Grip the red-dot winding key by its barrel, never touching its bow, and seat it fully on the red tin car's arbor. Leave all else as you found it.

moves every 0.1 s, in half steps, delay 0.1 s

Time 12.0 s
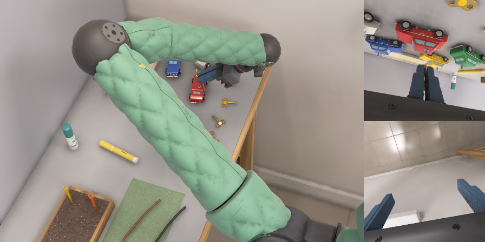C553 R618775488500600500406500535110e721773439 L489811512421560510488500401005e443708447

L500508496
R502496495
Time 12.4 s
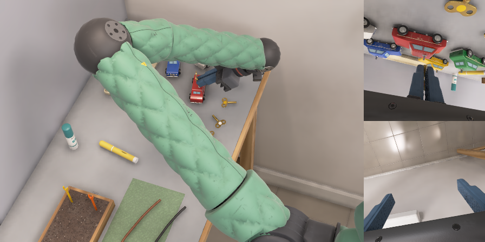C553 R618775487500600500406500535110e721773439 L489813511420559510487499401005e444709449

hold
L501502503502500501500
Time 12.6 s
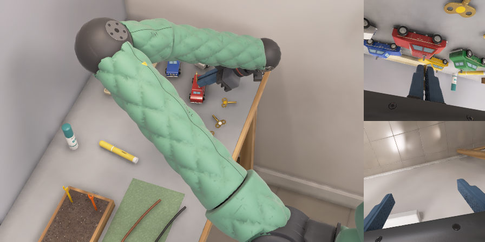C553 R618775487500600500406500535110e721773439 L489813511420559510487499401005e445709449

L504506506502502501500
L505504504
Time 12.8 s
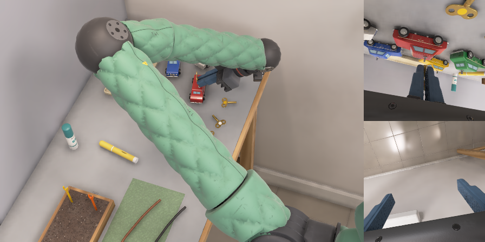C553 R618775487500600500406500535110e721773439 L489814512420559511487500401005e445709449

R503498497 L503500499
L502500496
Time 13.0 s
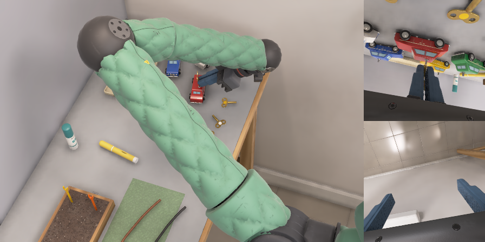C553 R618775488500600500406500535110e721773439 L490815513420559511486500401005e446709450

L502500496
L501502498
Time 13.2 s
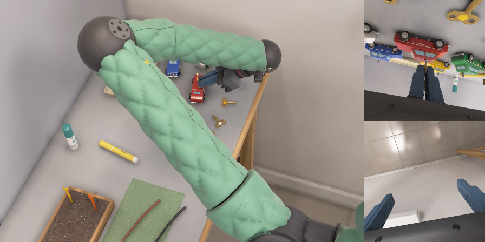C553 R618775487500600500406500535110e721773439 L490815512420559511486500401005e446709451

L501504498
hold
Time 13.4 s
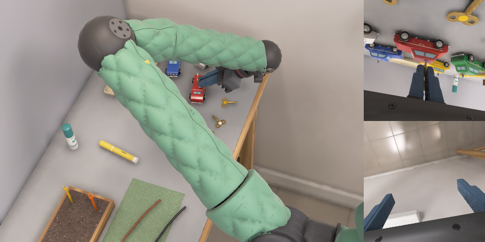C553 R618775487500600500406500535110e721773439 L490815512420559511486500401005e446709451

hold
L499498497
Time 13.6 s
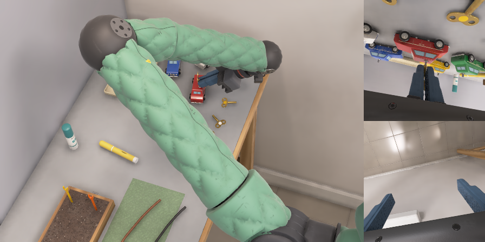C553 R618775487500600500406500535110e721773439 L490815512419558512486500401005e446709451

L499494497
L499488497
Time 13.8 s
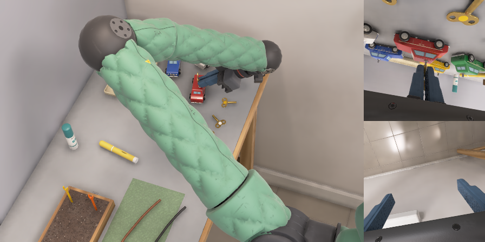C553 R618775488500600500406500535110e721773439 L490815513420558511486500401005e446709451

L502484496
hold
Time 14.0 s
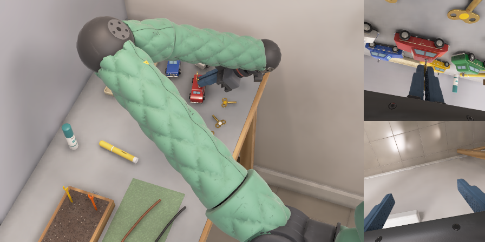C553 R618775488500600500406500535110e721773439 L489814513420559511486500401005e445709450

R502496496
hold
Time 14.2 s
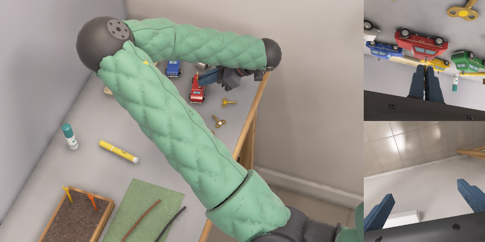C553 R618775487500600500406500535110e721773439 L490814512420559511486500401005e445709450

hold
L501498498499500488500
L503500499498500480500
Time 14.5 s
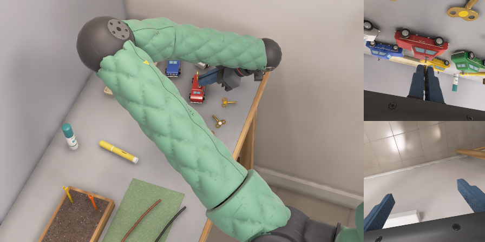C553 R618775488500600500406500535110e721773439 L490814512420559511486500401005e446709450

L501502498499500482500
L499502497
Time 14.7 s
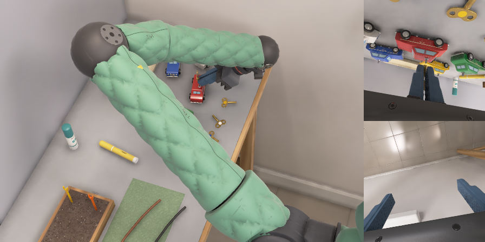C553 R618775488500600500406500535110e721773439 L490814513425565511486500401005e441711447

L501504498
L503504499
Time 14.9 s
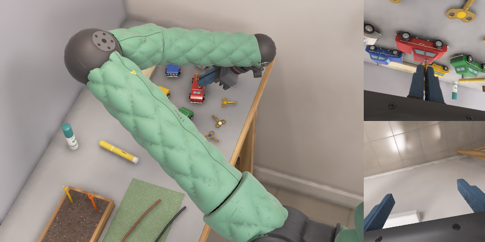C553 R618775487500600500406500535110e721773439 L490815513427568511486501401005e439713446

hold
hold
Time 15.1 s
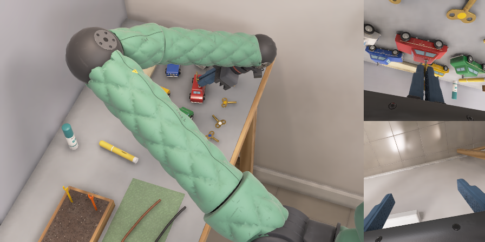C553 R618775487500600500406500535110e721773439 L490815513426567511486500401005e440712447

L499504497499500497500
hold
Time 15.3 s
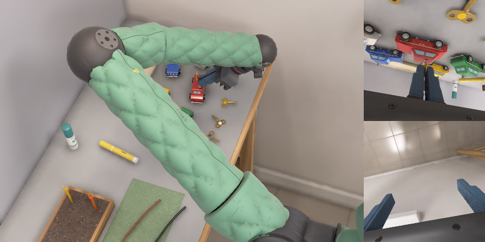C553 R618775487500600500406500535110e721773439 L490815513426567511486500401005e440712447

hold
L500500496
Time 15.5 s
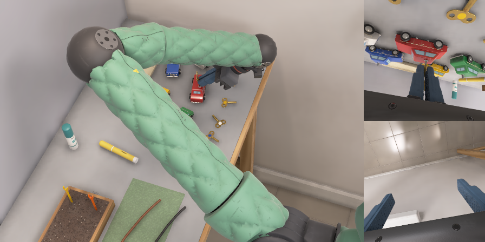C553 R618775487500600500406500535110e721773439 L490815513426567510486500401005e440712447

L500494496
L500490496
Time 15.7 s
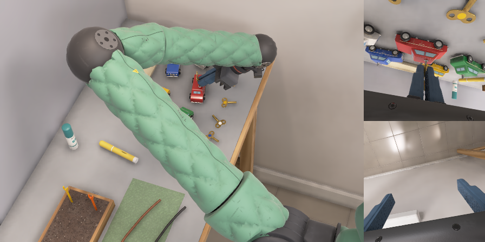C553 R618775488500600500406500535110e721773439 L490815513426567510486500401005e440712447

L502486496
L502488496
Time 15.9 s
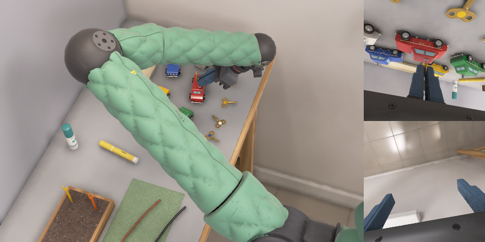C553 R618775488500600500406500535110e721773439 L490814513427568510486500401005e439713446

L501492498
hold
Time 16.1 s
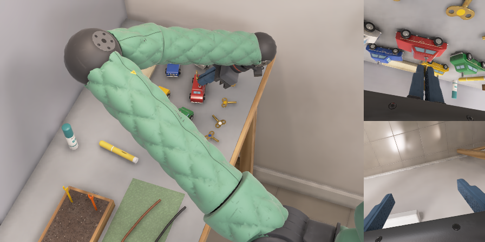C553 R618775487500600500406500535110e721773439 L490813513427568510486500401005e439712445

hold
L499498497501500507500
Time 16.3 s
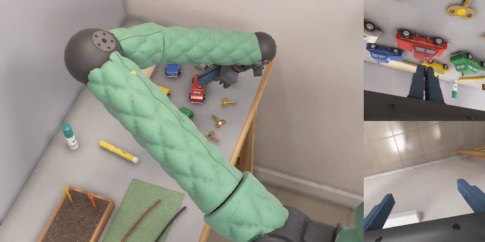C553 R618775488500600500406500535110e721773439 L490813513427568510486500401005e439712445

L499500497503500514500
L501502498502500516500
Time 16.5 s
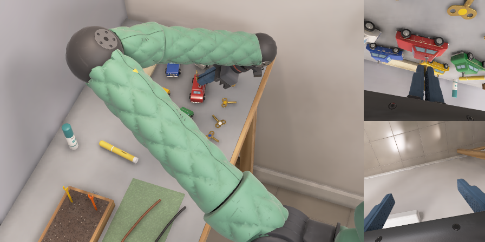C553 R618775487500600500406500535110e721773439 L489814513425565511486500401005e440712446

L501502498501500512500
L499502497501500507500
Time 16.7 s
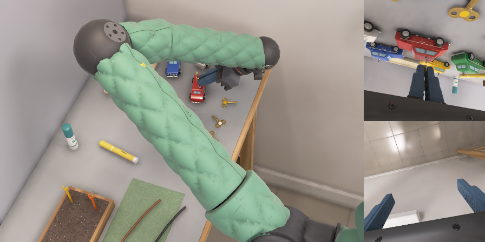C553 R618775488500600500406500535110e721773439 L490814513421561511486500401005e444710449

L499502497
L499502497
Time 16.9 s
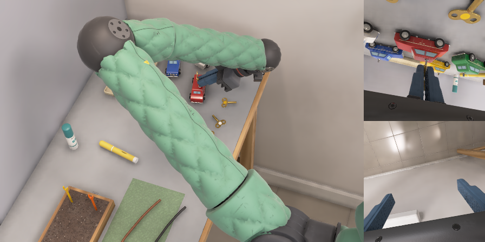C553 R618775488500600500406500535110e721773439 L489815513420559511486500401005e445709450

L501502498
L502502496
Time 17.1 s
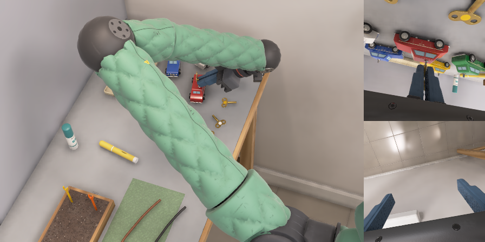C553 R618775487500600500406500535110e721773439 L489815513420559511486500401005e446709451

R501498498
hold
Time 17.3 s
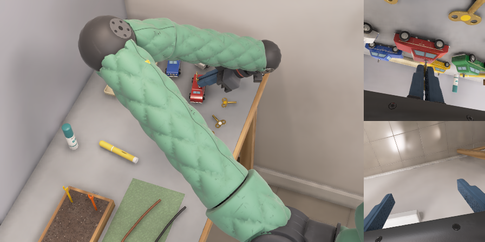C553 R618775487500600500406500535110e721773439 L489815513420558511486500401005e446709451

hold
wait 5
L501500498500500504500
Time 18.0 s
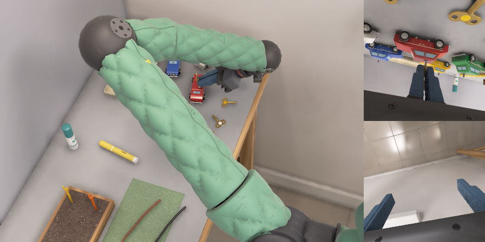C553 R618775487500600500406500535110e721773439 L489815513419558511486500401005e446709451

L502498496501500513500
L503498497503500519500
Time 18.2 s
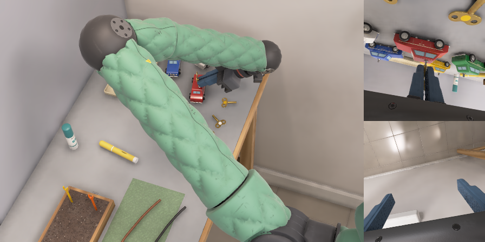C553 R618775487500600500406500535110e721773439 L489815513419558511486500401005e447709452

L503498497503500519500
R502496496 L502498496501500512500
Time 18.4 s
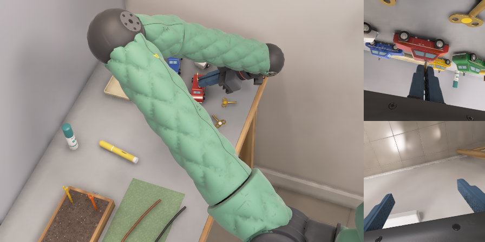C553 R618775488500600500406500535110e721773439 L489815513415551512486500401004e452707455

L500498496502500505500
R500496496 L500500496501500503500
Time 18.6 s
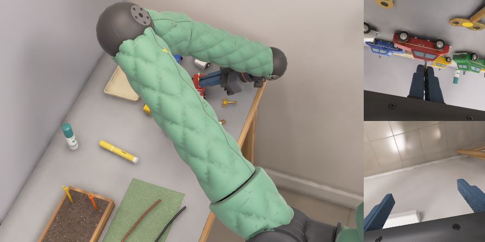C553 R618775488500600500406500535110e721773439 L490815513412546512486500401004e455706457

hold
L501498498
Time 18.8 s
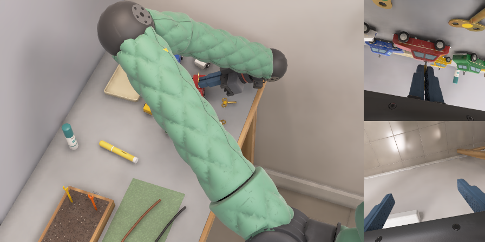C553 R618775487500600500406500535110e721773439 L489816513412545512486500401004e456706458

hold
hold
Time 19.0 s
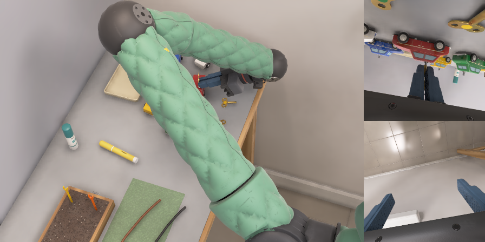C553 R618775488500600500406500535110e721773439 L489816513412545512486500401004e456706458

hold
L501498498
L501502498
L501504498
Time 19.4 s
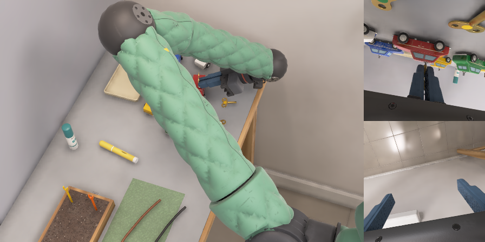C553 R618775488500600500406500535110e721773439 L489816513412545512486500401004e456707458

L501504498
L501502498
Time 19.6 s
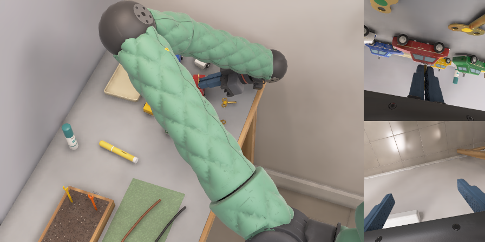C553 R618775488500600500406500535110e721773439 L489817513412545512486500401004e456707459

hold
hold
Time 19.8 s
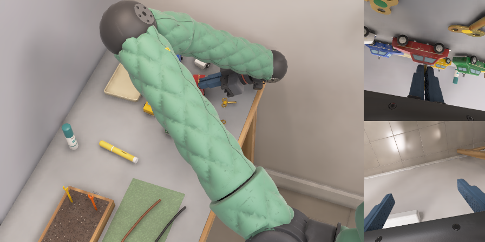C553 R618775487500600500406500535110e721773439 L489817513411545512486500401004e457707459

hold
L502500496
L502496496
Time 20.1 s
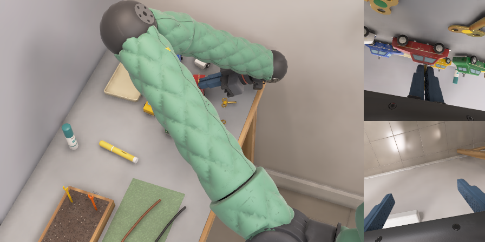C553 R618775487500600500406500535110e721773439 L489817513411545512486500401004e457707459

L501494498
L501492498
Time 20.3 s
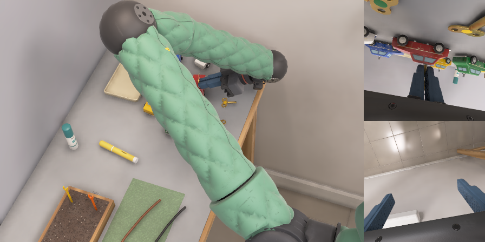C553 R618775488500600500406500535110e721773439 L490817513412545512486500401004e457707459

hold
hold
